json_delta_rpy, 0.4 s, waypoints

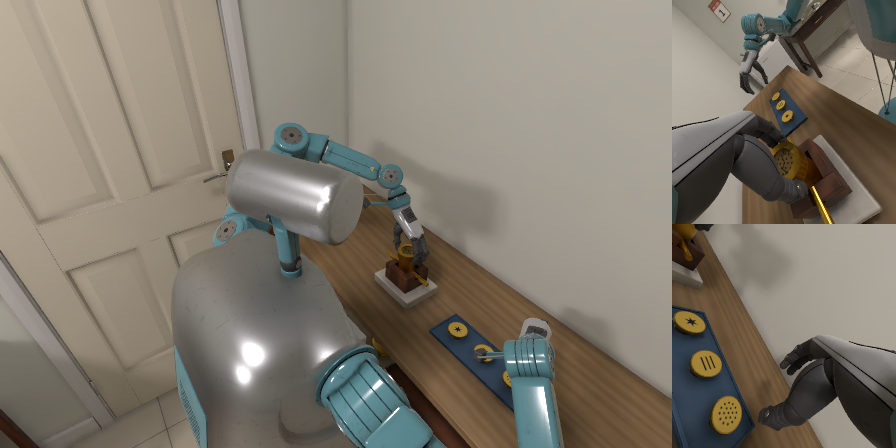R 518 -273 937, 33 -2 -95, 87 39 29, 65, tips 15 7 125, 21 87 126, 4 87 125. L 513 116 953, 0 0 -100, -2 100 0, 55, tips 15 -11 124, 21 -81 125, 4 -82 126. Base. Camera -109 -479 1676, 44 68 -59, 83 -56 -3

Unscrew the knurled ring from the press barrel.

{"right": {"position": {"x": -0.2, "y": -0.2, "z": -0.1}, "rotation": {"roll": 0.1, "pitch": 0.0, "yaw": -0.1}, "thumb": {"thumb_x": 0.1, "thumb_y": -0.4, "thumb_z": 0.0}, "index": {"index_x": 0.0, "index_y": 0.4, "index_z": -0.8}, "middle": {"middle_x": 0.0, "middle_y": 0.2, "middle_z": 0.0}}, "left": {"position": {"x": 0.2, "y": 0.8, "z": -0.9}, "rotation": {"roll": 0.0, "pitch": -0.1, "yaw": -34.4}, "grip": 0.68, "thumb": {"thumb_x": 0.1, "thumb_y": 5.2, "thumb_z": 0.0}, "index": {"index_x": 0.0, "index_y": -5.2, "index_z": 0.0}, "middle": {"middle_x": 0.0, "middle_y": -4.0, "middle_z": 0.0}}, "base": {"forward": -0.1, "left": -0.1, "turn_left": 0.0}}
